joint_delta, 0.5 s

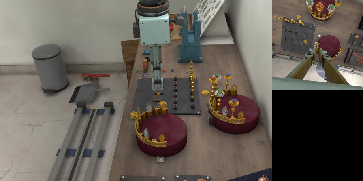R joints -33 39 119 0 22 28, 593 360 174, 1 0 -100, 9 -100 0, 10. Torso joints 229. Camera 657 -476 730, -13 81 -57, 99 11 -8

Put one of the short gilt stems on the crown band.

R500529513501460410490
